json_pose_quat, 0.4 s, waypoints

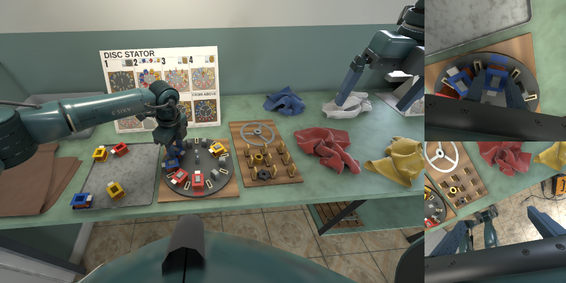R 390 -366 298, 0 0 -100, -25 -97 0, 110. L 522 69 51, 1 0 -100, 85 -52 1, 33. Base. Camera 109 -9 510, 69 -7 -72, -11 -99 0
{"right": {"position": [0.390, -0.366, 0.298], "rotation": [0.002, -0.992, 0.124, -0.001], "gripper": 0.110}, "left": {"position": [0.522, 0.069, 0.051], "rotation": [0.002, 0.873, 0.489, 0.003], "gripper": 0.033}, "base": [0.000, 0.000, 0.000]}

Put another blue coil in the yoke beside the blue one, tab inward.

{"right": {"position": [0.390, -0.365, 0.298]}, "left": {"gripper": 0.048}}
